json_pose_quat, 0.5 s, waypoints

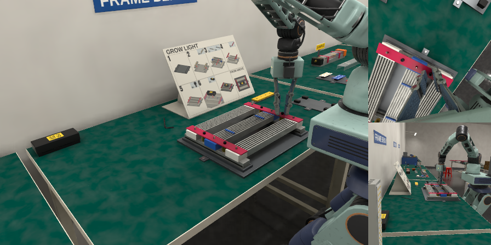R 332 -91 879, 0 1 -100, -73 -68 0, 18. Base. Camera -203 784 1302, 71 -56 -43, -64 -77 -5
{"arm": {"position": [0.332, -0.091, 0.879], "rotation": [0.003, -0.917, 0.398, 0.004], "gripper": 0.018}, "base": [0.000, 0.000, 0.000]}

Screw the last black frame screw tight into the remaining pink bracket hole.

{"arm": {"position": [0.332, -0.091, 0.881], "rotation": [0.008, -0.986, -0.164, 0.000]}}
